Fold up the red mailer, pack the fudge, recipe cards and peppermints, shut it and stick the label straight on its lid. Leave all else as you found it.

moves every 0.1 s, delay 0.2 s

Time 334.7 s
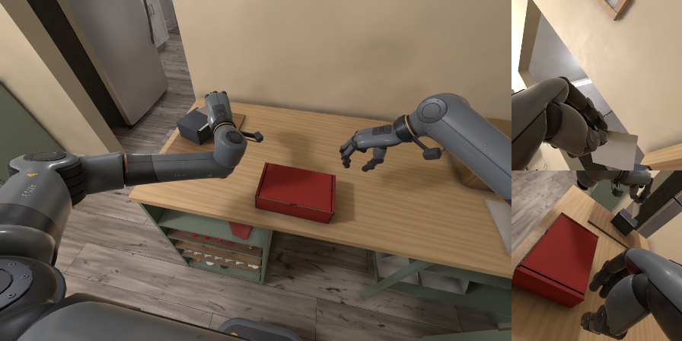C549 R572614351500600500409500542031t517523624i526570625m506571624r487540567e618573258 L479600399482556581512583445000t517460623i524448624m506447624r487458559e411574309 E512550

L538502479502518500500t501495499i500504499r500500499e499499500
L537502478503518500500t501495498m500502499e500500500
L537502476503517499500t501494498r500499498e500500500
L536502473502517499500m500503499e501500501
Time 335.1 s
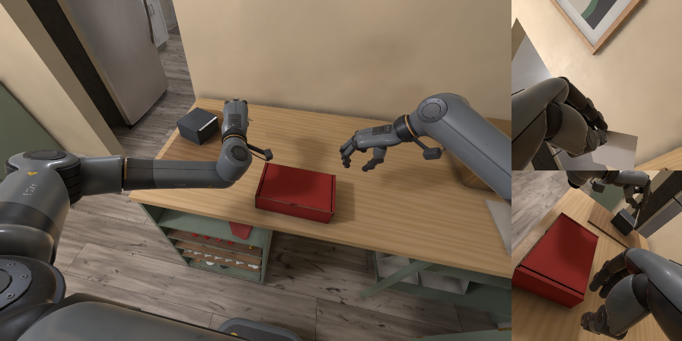C549 R572614351500600500409500542031t517523624i526570625m506571624r487540567e618573258 L494601391501553585499585447000t517460623i524448625m506447624r487458558e411574309 E512550

R500500500 L535501472502517499500i500504498e501500501
L534502471502517500500e502500501
L533502469502517499500e503501501
L532502468502517499500e503500502
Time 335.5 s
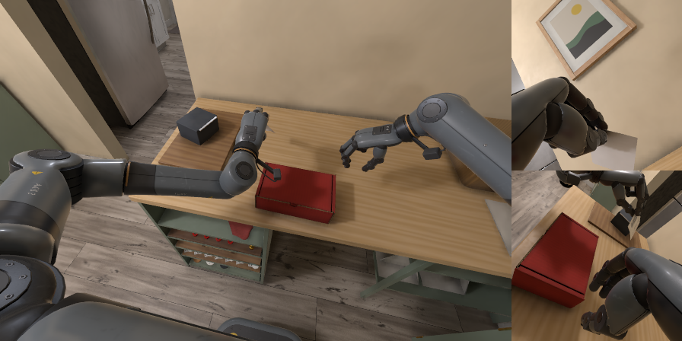C549 R572614351500600500409500542031t517523624i526570625m506571624r487540567e618573258 L513602377526550583485587453000t517460623i524448624m506448624r486457557e412575309 E512550

L530501467502516499500e504501502
L528501468501515499500e504501502
L526502468501515499500e504501502
L524501468502514499500e505502502
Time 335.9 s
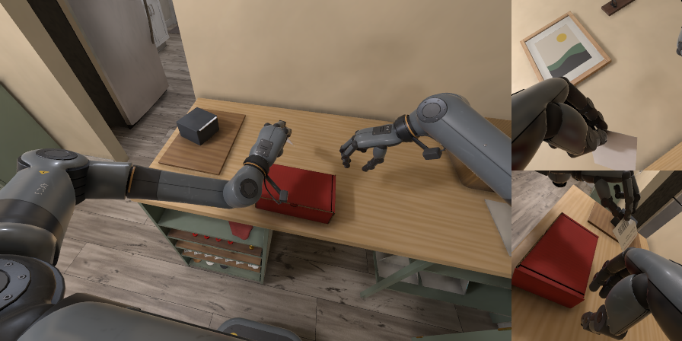C549 R572614351500600500409500542031t517523624i526570625m506571624r487540567e618573258 L527602362546547575476588460000t517460623i524448624m506448624r486457557e414576310 E512550

L523501468502514499500e506501503
L521502470501513499500t501495499i500504499m500501500e506500503
L513501481500508499500
Lt501497499r500501501
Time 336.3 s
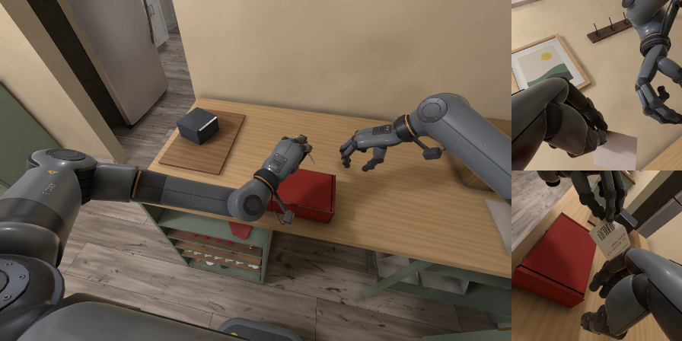C549 R572614351500600500409500542031t517523624i526570625m506571624r487540567e618573258 L538603348562544565469590468000t517460623i524448624m506448624r486457557e416576311 E512550

hold
Li500503499
L499501499t501496499r500500501
L495509494
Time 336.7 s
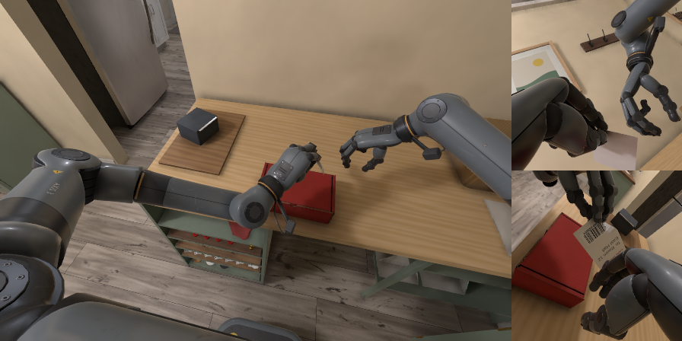C549 R572615351500600500409500542031t517523624i526570625m506571624r487540567e618573258 L539603346563544564469590468000t517460623i524448625m506448624r487458558e416576311 E512550

L491518489
L489522488
L490522489
L492521492499501501500
